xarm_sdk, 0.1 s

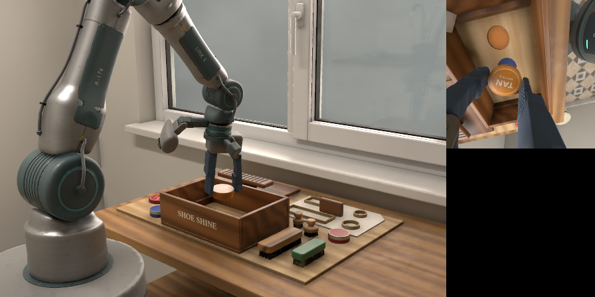R 463 28 119, -5 14 -99, -87 49 11, 57. Base. Camera -485 -916 578, 70 67 -26, 68 -73 -2
arm.set_servo_cartesian([462.9, 27.9, 119.0, 173.7, 5.4, -119.9])
arm.set_gripper_position(535)
base.move(0.0, 0.0, 0.0)

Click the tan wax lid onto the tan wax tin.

arm.set_servo_cartesian([468.3, -22.8, 106.3, 174.3, 5.7, -112.3])
arm.set_gripper_position(444)
base.move(-0.1, 0.0, 0.0)
